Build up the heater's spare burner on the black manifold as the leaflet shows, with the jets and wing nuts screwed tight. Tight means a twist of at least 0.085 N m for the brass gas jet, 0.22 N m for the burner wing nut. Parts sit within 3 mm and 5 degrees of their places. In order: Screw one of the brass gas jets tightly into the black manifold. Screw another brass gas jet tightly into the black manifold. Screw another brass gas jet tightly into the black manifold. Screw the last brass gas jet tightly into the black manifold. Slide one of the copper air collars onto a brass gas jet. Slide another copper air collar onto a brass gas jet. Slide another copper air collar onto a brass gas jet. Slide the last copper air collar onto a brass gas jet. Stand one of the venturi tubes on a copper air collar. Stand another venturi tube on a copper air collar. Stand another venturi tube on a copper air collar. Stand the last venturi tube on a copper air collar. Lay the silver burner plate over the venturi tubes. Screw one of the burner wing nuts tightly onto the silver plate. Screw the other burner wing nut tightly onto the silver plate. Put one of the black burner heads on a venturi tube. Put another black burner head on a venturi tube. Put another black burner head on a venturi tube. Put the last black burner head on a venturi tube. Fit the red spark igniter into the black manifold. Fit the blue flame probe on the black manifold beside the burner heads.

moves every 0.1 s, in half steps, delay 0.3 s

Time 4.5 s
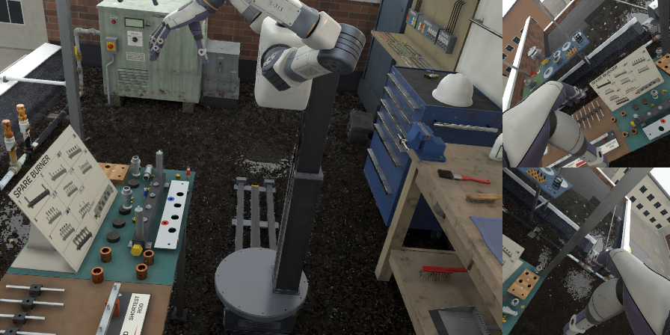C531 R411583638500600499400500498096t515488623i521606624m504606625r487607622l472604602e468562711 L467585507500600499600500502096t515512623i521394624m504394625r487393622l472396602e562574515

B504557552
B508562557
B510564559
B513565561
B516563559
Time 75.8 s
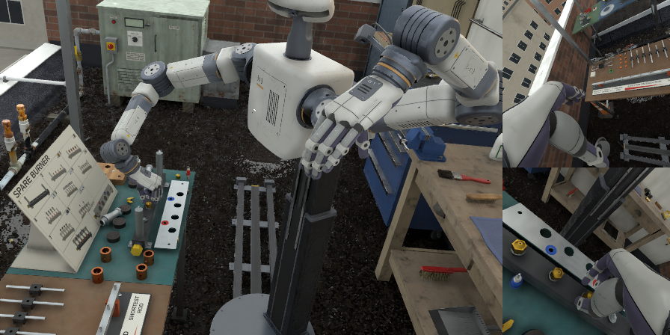C531 R435729558500600500600500507009t514529625i515564625m506543574r490540566l478539559e432644620 L543585402500600500587500550096t515512623i521394624m504394625r487393622l472396602e623574456

R516500496
R513502521i499496499
Ri500499500
hold
hold
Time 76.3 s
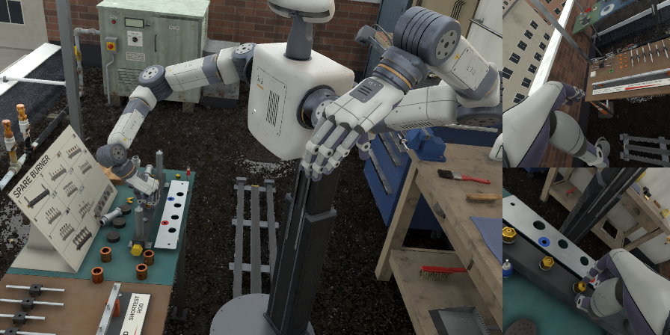C531 R435729552500600500600500508008t515531624i515564625m506543574r490540566l478539559e431645615 L543586401500600500587500550096t515512623i521394624m504394625r487393622l472396602e623574456

Rt500504500i500495500
hold
Rt500499500i500494500
Rt500504499i501495499
Rt501512497i502489496m500500498r500500498l501500499
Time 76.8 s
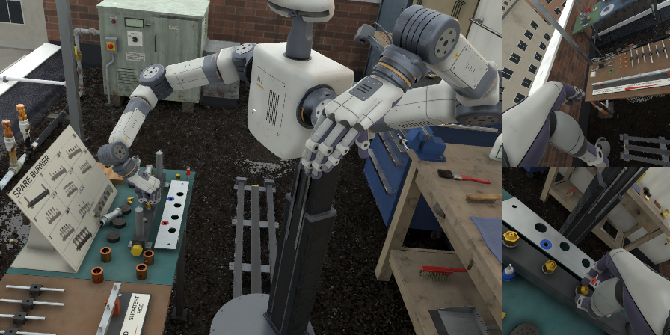C531 R435729553500600500600500507006t515531624i515561626m506543574r490540566l478539559e431645617 L543585401500600500587500550096t515512623i521394624m504394625r487393622l472396602e623574456

Rt502520494i503482493m500500497r500500497l501500497
R500502500500502500500t502521493i504481492m500500497
R500500500500514500500t502521493i504480492m500500497r500500497l501500497
R499500502500526500500t501521493m500500497r500500497
R500500504500532500500m500500497r500500497l500500498
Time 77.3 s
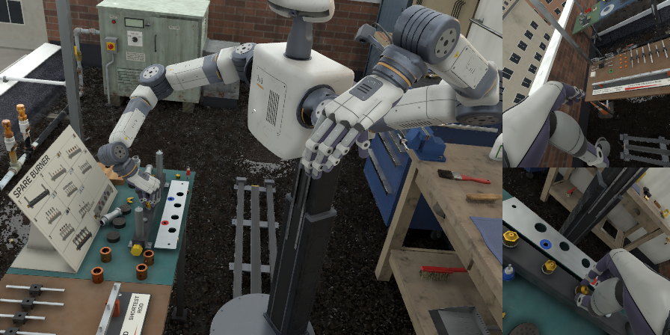C531 R435729553500600500600500507003t516533624i516559626m506543572r490540564l479539557e431645617 L543585402500600500587500550096t515512623i521394624m504394625r487393622l472396602e623574456

R500500504500534500500m500500497r500500497l500500498
R501500503500534500500
R501500503500532500500t504520493m500500497r500501497l500501498
R502500501500532500500
R500500500500534500500
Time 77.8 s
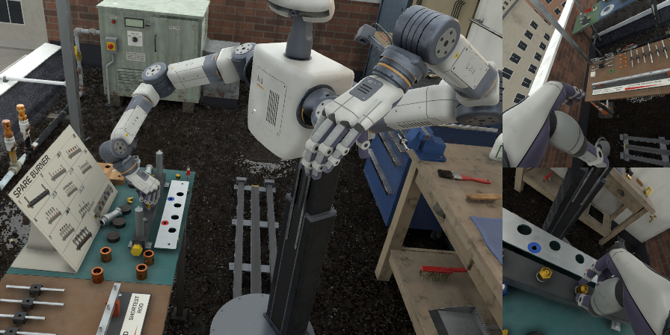C531 R435729553500600500598500482002t514534624i519559626m506543567r491540560l479539554e432645622 L543585402500600500587500550096t515512623i521394624m504394625r487393622l472396602e623574456

R502500501500534500500t507520493m500501498r499501499l500501499
R502500501500534500500
R500500500500534500500t510520493r499501499l500501499
R500500500498534499500
R500500500498534499500t512520493m500501499r500501499
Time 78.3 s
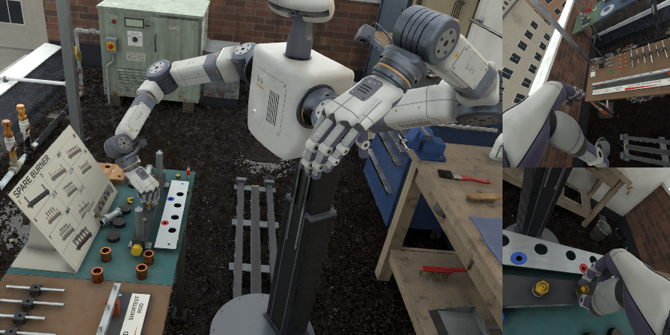C531 R435729554500600500589501454002t511534624i520558626m506544564r490541557l478541552e435645629 L543585402500600500587500550096t515512623i521394624m504394625r487393622l472396602e623574456

R500500500500532500500
R500500500500524500500t514520493i499481492
R500500500500500500500t515520493
hold
Rt516521492i503482493r500501500
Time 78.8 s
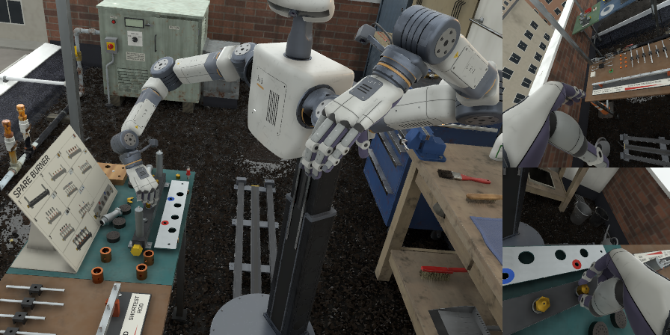C531 R435729554500600500572500430002t510534624i520558626m506545562r490542556l478542551e437644636 L543585402500600500587500550096t515512623i521394624m504394625r487393622l472396602e623574456

hold
hold
Rt512521493
R498498499500496500500t506510497i500491497
R498498499500492500500t500499500i499500500
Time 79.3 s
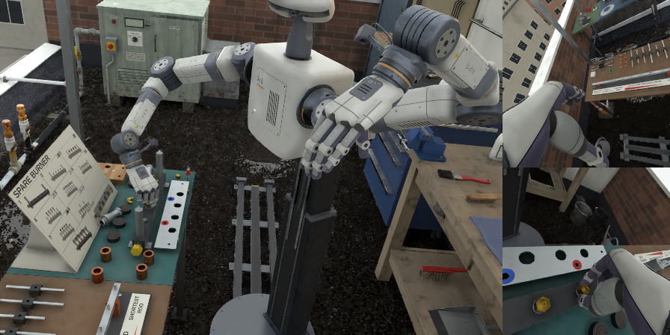C531 R435729554500600500573500432003t512534624i517558626m506545562r490543556l478542551e437644636 L543585402500600500587500550096t515512623i521394624m504394625r487393622l472396602e623574456

R498496499500494500500t500497500i500502500
R498490499t501496500i500504500
R500478500500504500500t502493500i500508499m500499503r500498502l500499501
R502464504500510500500t502495500i498508499m500499506r500499503l500499503
R511446518t502497500i498504499r500498507l501497504
R520440534t502500500i499500500m500500506l501499505
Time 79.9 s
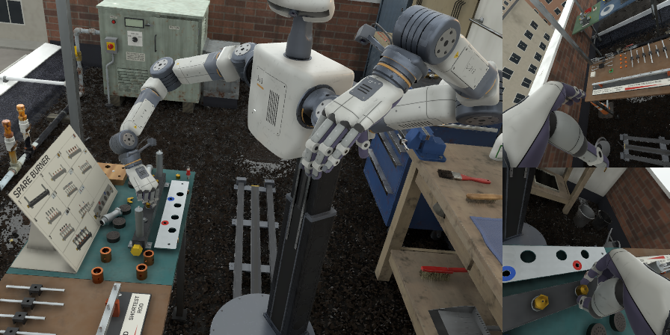C531 R435728553500600500576500435008t511531624i517562626m506545562r490543556l478542551e437644635 L543585402500600500587500550096t515512623i521394624m504394625r487393622l472396602e623574456

R530462556m500500502r500500502
R539490573m500500502r500500502l500500503
R541514581m500500502r500500502
R537524576t501500500l500500502
R529528563m500500502r500500502
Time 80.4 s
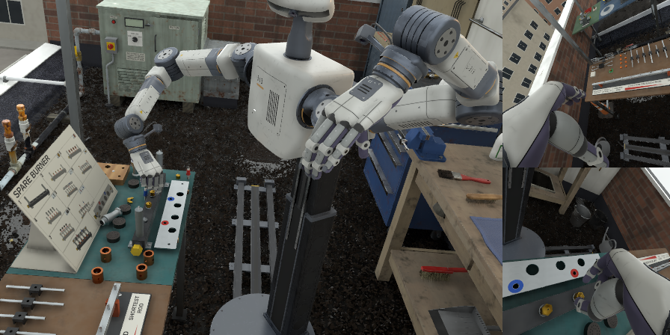C531 R439717560500600500573500432015t514526624i515568625m506544570r490541563l479539557e440636645 L543585402500600500587500550096t515512623i521394624m504394625r487393622l472396602e623574456

R521522544m500500502
R512512523r500499501
Rm500500502
hold
hold
